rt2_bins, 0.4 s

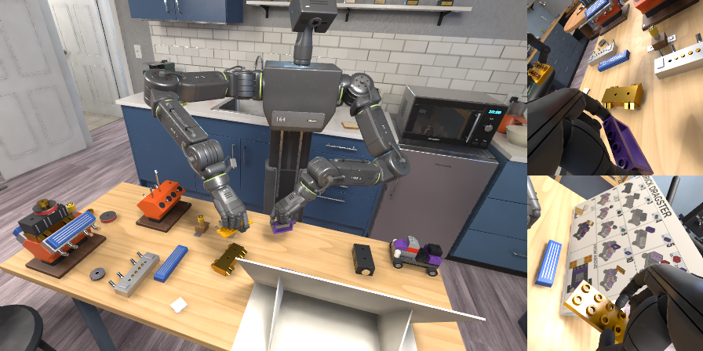R 560 -180 1041, 0 0 -100, 70 71 0, 17, tips 14 19 91, 14 58 92, 5 38 53, -9 35 47, -18 35 43. L 448 -44 969, 1 0 -100, -35 94 -1, 39, tips 13 -5 105, 13 -77 106, 5 -38 53, -8 -36 47, -19 -35 43. Base. Camera 1072 -106 1508, -86 -1 -51, -4 100 4

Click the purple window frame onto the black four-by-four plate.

0 128 128 128 128 128 128 251 128 128 128 128 128 128 128 128 128 128 128 128 128 128 128 128 128 128 129 129 129 179 128 128 128 128 128 128 128 128 128 128 128 128 128 128 128 128 128 128
